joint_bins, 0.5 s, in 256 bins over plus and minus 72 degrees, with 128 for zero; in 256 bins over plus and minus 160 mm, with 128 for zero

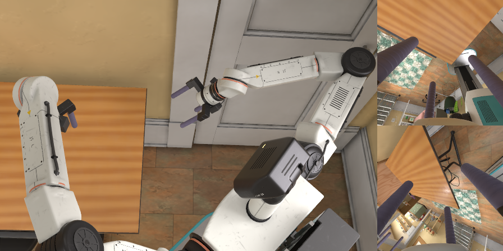R joints 133 80 48 141 70 56 -112, 490 -185 861, 42 44 -79, -24 -79 -57, 112. L joints 152 31 35 89 -8 -102 61, 600 243 1065, 0 0 -100, 0 -100 0, 116. Torso joints 587. Camera 2 418 2240, 28 -37 -89, -70 -71 7

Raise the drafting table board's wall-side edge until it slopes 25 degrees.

104 130 121 124 79 86 185 240 128 128 128 128 128 128 128 255 128
